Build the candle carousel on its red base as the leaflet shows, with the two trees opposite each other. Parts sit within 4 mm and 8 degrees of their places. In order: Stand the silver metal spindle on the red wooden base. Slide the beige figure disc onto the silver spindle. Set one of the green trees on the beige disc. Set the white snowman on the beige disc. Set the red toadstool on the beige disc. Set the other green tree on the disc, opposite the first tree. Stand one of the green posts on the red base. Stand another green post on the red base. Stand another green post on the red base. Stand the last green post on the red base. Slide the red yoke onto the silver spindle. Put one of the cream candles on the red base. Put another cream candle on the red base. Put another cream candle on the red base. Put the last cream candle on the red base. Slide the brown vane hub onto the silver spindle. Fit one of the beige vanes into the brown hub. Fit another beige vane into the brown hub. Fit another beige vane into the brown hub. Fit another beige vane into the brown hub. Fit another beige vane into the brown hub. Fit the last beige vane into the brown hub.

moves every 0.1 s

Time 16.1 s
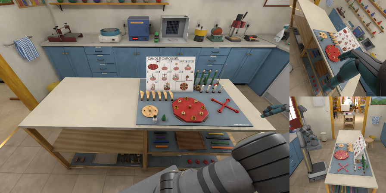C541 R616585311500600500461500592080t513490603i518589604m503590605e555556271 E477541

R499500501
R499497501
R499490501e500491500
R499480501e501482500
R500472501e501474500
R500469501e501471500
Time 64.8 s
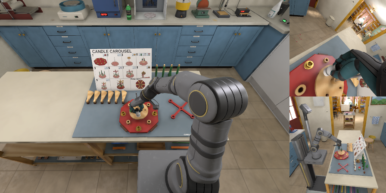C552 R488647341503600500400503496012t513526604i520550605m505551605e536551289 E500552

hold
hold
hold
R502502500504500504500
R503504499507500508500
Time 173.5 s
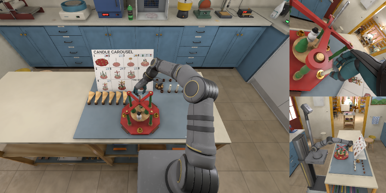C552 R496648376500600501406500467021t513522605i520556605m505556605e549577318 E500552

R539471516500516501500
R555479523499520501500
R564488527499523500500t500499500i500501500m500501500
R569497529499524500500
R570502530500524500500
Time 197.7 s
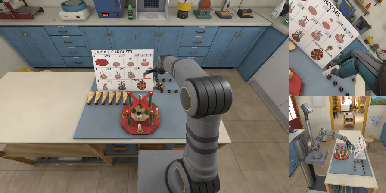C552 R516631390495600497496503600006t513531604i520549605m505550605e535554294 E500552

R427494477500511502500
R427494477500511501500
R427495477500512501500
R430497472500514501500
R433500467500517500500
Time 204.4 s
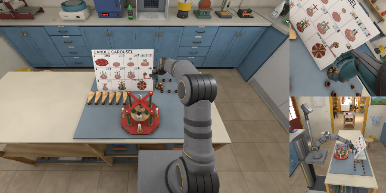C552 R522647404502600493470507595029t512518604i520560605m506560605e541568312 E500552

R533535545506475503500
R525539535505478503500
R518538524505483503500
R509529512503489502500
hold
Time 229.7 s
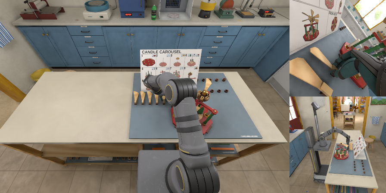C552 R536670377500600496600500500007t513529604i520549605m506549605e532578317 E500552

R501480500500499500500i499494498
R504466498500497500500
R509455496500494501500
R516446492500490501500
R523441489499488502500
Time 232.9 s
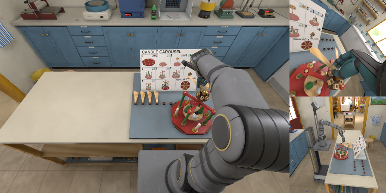C552 R572611357498600498587503549007t513529604i520549605m506548605e542545267 E500552

R503506502498500501500
R503510502
R502511502
R500512501499499500500
R500511500500498500500t502514495
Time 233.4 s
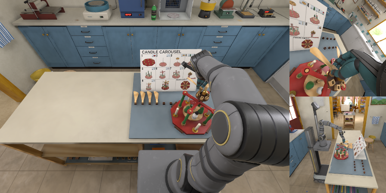C552 R573615357497600496587504549007t513529604i520549605m506548605e542545269 E500552

hold
R500504500
hold
hold
hold
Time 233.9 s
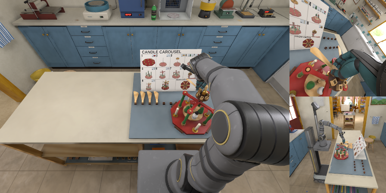C552 R573617357497600496586504550007t513529604i520549605m506548605e542545269 E500552

Rt501507498i499497499m499496498
Rt499500500i500499500m500499500
Rt500499500i500501500m500501500
Rt500499500i500502500m500502500
Rt500499500i500503500m500503500
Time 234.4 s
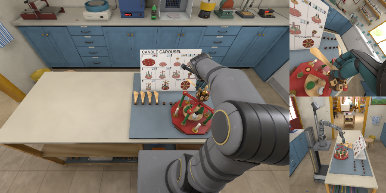C552 R573617357497600496586504550011t513527604i520550605m506550605e542545269 E500552

Rt500498500i500503500m500503500
Rt500497500i500503500m500503500
Rt500498500m500503500
Ri500502500
hold
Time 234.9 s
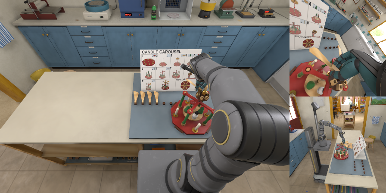C552 R573617357497600496586504550017t513524604i520554605m506554605e542545269 E500552

Rm499501500
hold
hold
hold
hold
R500488500
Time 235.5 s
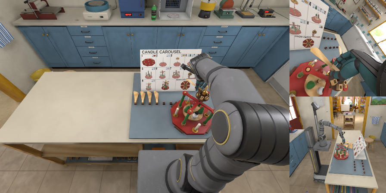C552 R573617357497600496586504550018t513524604i520555605m505555605e542545269 E500552

R500478500t500499500
R497470501500501500500
R492471502500503500500i500501500m500501500
R478480505499505499500
R464491508499508499500t500499500
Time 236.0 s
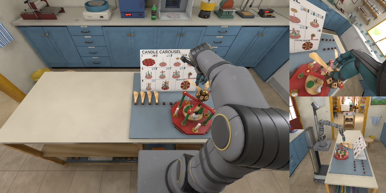C552 R569607358497600496588504547019t513523604i520555605m505556606e542545267 E500552

R452508512499510499500
R447524514498512499500i500501500m500501500
R447538516498513499500
R450546517498513499500t500499500
R453551518498513499500
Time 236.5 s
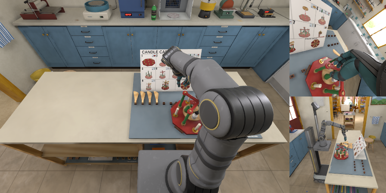C552 R551616362498600494594504534021t513523604i521556605m505557606e541547279 E500552

R455553519499513499500e494522554
R458555520499513499500
R461557520500513499500
R464559520501512499500
R466561519501511498500
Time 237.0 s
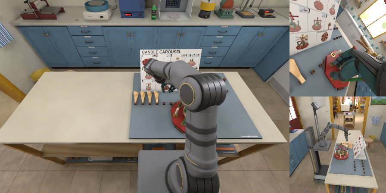C552 R534640371499600493599502515022t513522604i521556605m505557606e537558300 E500552

R468562518502511498500
R471562517502511498500
R477555513502510499500
R485546509501508499500
R492530505501505499500
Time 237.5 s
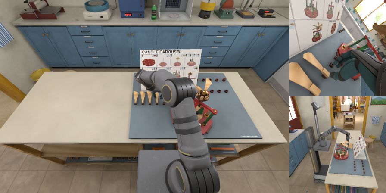C552 R524660376500600495600500502022t513522604i521556605m505557606e529575314 E500552

hold
R499506501501501500500
R500501500
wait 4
R501499500
hold
hold
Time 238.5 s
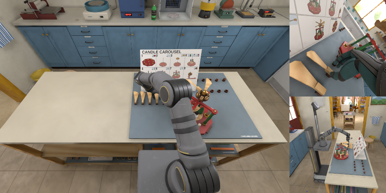C552 R523664377501600496600499500022t513522604i521556605m505557606e527578316 E500552

R501505500
R501512501t500503500i499497500m500497500
R502517501t500505500i499495500m500494500
R501518501t500505500
R501513500t500505500i500495500m500494500
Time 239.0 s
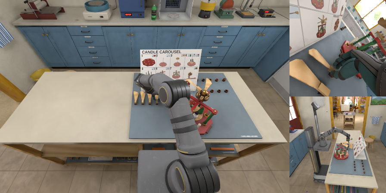C552 R523669377501600495600499500013t513526604i520552605m505551606e527580317 E500552

Rt500504500i500495500m500494500
R501503500501500501500t500504500i500495500m500494500
Rt500499500m500499499
Rt500506498i500498499m500497498
Rt501512496i499497498m500495497
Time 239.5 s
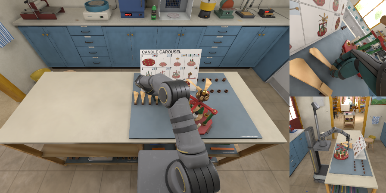C552 R523671377500600496600500500009t513527605i520548606m505549606e527581317 E500552

R500498500t502516495i499495498m500493497
R500489500
R501478500500499500500i499494498
R505464498499493501500e511475487
R510456495499485502500m499492496e517463480
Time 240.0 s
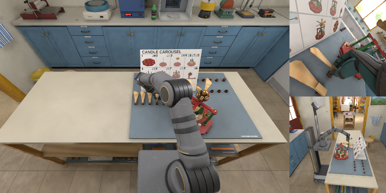C552 R524664377500600496600500503007t513529604i520549605m506549606e528578316 E500552

R517451492498479503500
R522450489498475503500
R525451486498474503500
R527451485498473504500
R529451483499474504500
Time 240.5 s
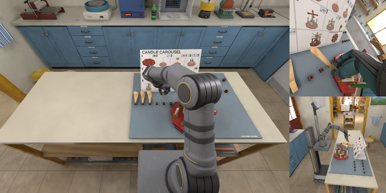C552 R531647373497600494594505533007t513529604i520549605m506548605e537560302 E500552

R529451483499474504500
R530452482499474503500
R529452482500473503500
R529453481501473502500
R529453481501473502500
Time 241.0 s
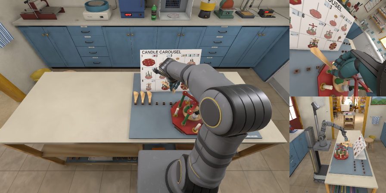C552 R543626365495600492574509567007t513529604i520549605m506548605e542548280 E500552

R529455482502473501500
R529458482502473500500
R529462482502473500500
R529466482502473500500
R530473482502473500500
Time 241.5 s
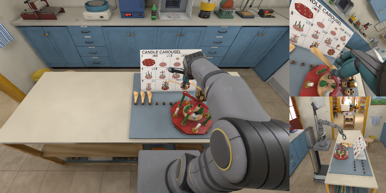C552 R553612359497600493549508587007t513529604i520549605m506548605e539545262 E500552

R531480482503473500500
R532489483503473500500
R532496484502473500500
R527507486502474500500t500513495m499493497
R522513489501477500500
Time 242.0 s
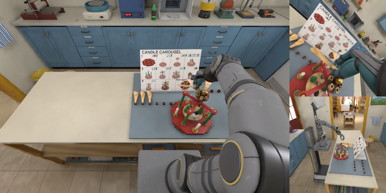C552 R565608351498600496512504599007t513529604i520549605m506548605e540545255 E500552

R514513494501484500500
hold
hold
hold
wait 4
R500501500
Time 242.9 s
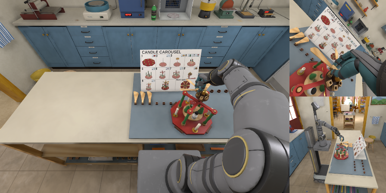C552 R568611350499600496502504600007t513529604i520549605m506548605e542545256 E500552

hold
hold
R500500501
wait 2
R501504501501499501500
R501507501502499501500
R501511500
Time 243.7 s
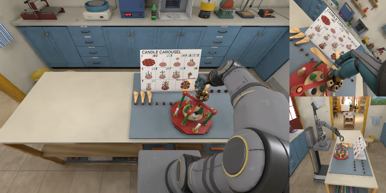C552 R568612350498600497501503600007t513529604i520549605m506548605e542545256 E500552

R501512500501499501500
R501512499500498501500
R501510499500496501500
R500507500
hold
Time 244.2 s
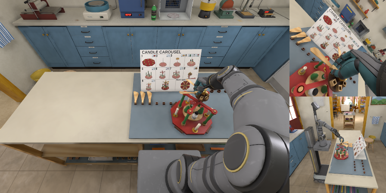C552 R568616350497600498498502600007t513529604i520549605m506548605e543545257 E500552

R500501500500499500500
hold
hold
hold
R501500501t501510497i499495498m499495498
Rt500503499i500498499m500498499
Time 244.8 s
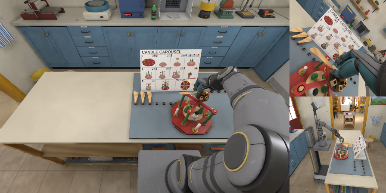C552 R568617350497600498497502600007t513529604i520549605m505548605e543545257 E500552

Rt500499500i500501500m500501500
Rt500499500i500501500
Rt500499500i500502500m500502500
Rt500498500i500503500m500503500
Rt500497500i500504500m500504500
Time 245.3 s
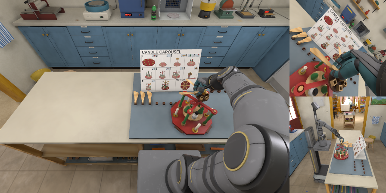C552 R568617350497600498497502600012t513526604i520551605m506551605e543545257 E500552

Rm500504500
Rt500499500
hold
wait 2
R500489500
R500477500t500499500i500501500
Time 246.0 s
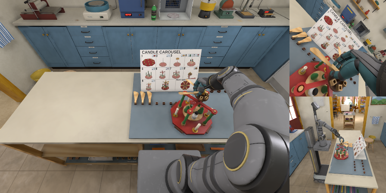C552 R568616350497600498497502600017t513524604i520554605m506555606e543545257 E500552

R497468501500497500500
R491467503500493500500m500501500
R478476508500486500500
R464486514500481501500
R452499518500477501500
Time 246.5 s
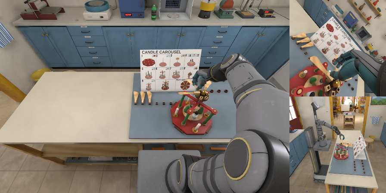C552 R564606351498600498488502599019t513524604i520555605m506555606e542545255 E500552

R445510520499475501500t500499500i500501500
R443520521499474501500
R444528520499474501500
R446534519500474501500
R449538518500475501500m500501500
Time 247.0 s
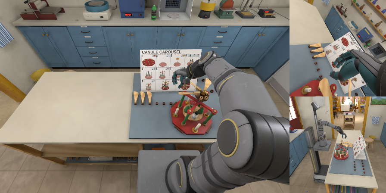C552 R541613359498600496453503588020t513523604i520556605m506556606e543545265 E500552

R451541518500475500500
R452542518499474500500
R452543517499474500500
R452542517500474501500t500499500
R451541516500474501500
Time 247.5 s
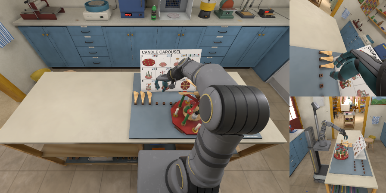C552 R524628365500600494428504569021t513523604i520556605m506557606e541549282 E500552

R450540516501474502500
R449539516501474502500
R449538516501475502500
R450538516501475501500
R451539515501474501500
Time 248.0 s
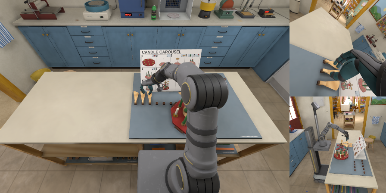C552 R503645372501600494407503537022t512522604i520556605m506557606e537558300 E500552

R453541514501474501500
R457542512501475502500
R466542509501478502500
R476538506501482502500
R487527503501488501500
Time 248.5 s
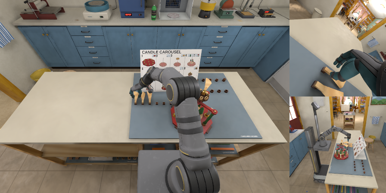C552 R488659376501600495400501508022t512522604i520556605m506557606e532575315 E500552

R494515502
hold
hold
hold
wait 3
R502498500
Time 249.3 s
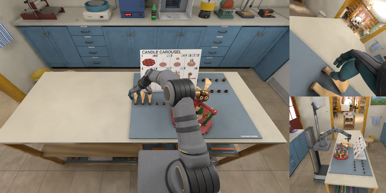C552 R485665377501600496400501500022t512522604i520556605m506557606e531579317 E500552

hold
hold
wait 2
R501506499
R501513499500499500500t500503500i500497500m500496500
R501519499t500505500i500495500m500494500
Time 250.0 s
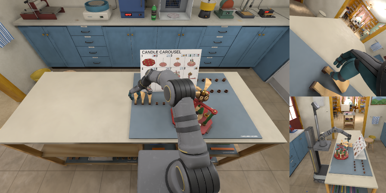C552 R485666377501600496400501500021t513522604i520556605m506556606e531579317 E500552

R501519500i500495500
R501514500t500504500i500495500m500494500
R501508500t500504500i500495500m500494500
Rt500504500i500495500m500499499
R501501500499500501500t500501500i500499500m500498499
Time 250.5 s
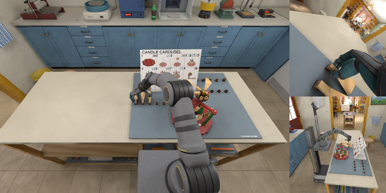C552 R486671377501600496400501499010t513527605i520549606m506549606e531582319 E500552

Rt501505498i499497499m499496498
Rt501510496i499495497m499493497
R501500500500500500500t501514495i498493497m499492497
R501498500t501513496
R501489500
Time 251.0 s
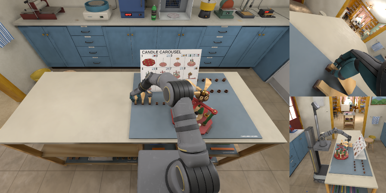C552 R486671377500600495400500499007t513528604i520549605m505548605e531582319 E500552

R502478500500501500500i499493498
R506464500500505500500
R513453500500510500500
R523445501500515499500
R533440501500518499500
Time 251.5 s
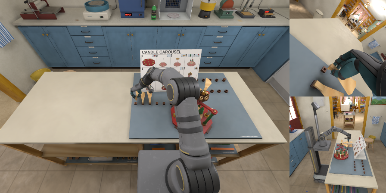C552 R488658377500600495400500508007t513528604i520548605m505548606e533573314 E500552

R541438501499519499500
R546438500499519499500
R549440500499520499500
R551442499499520499500
R554445499499521499500
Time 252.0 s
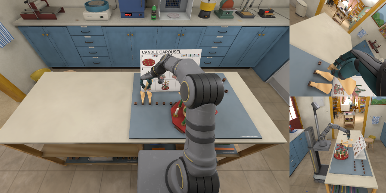C552 R505635377500600495406502534007t513528604i520548605m505548606e539559301 E500552

R556447497499522499500
R559452496500524499500
R561457493500525499500
R563463491500526499500
R564468489499526499500
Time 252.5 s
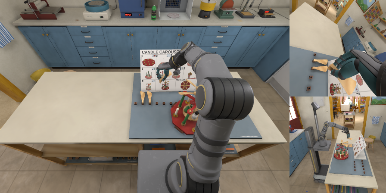C552 R528616375500600495421503561007t513528604i520548605m505548606e543551288 E500552

R564472487499526499500
R564474485499526499500
R565476482500526498500
R565477480500526498500
R565479475500527498500
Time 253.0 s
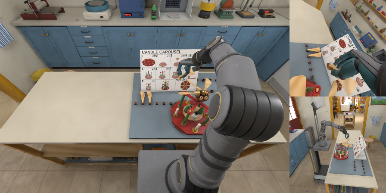C552 R550607370499600495444504583007t513528604i520548605m505548606e545547278 E500552

R564481471499527499500
R563486466499527499500
R561493463499526499500t500513495m500494497
R554504464499524499500
R546515467499522499500
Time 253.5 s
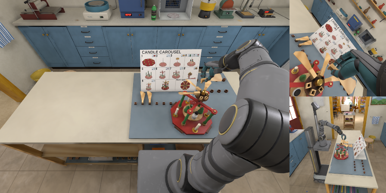C552 R577601357498600495481505598007t512528604i520548605m505548606e545545268 E500552

R533525475499518499500
R521530484499514500500
R511525492
R505515497500504500500
hold
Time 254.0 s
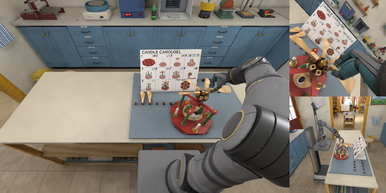C552 R586610350497600494498506600007t512528604i520548605m506548606e545545265 E500552

hold
hold
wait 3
R499501501
hold
hold
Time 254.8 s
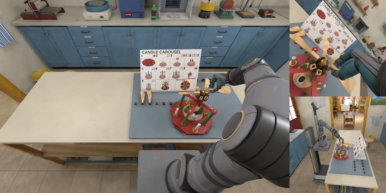C552 R586611350498600495499505600007t512528604i520548605m506548606e545545265 E500552

hold
hold
R500504500502503500500
R500508499504506500500t501512496
R500511499
R500512499503503500500
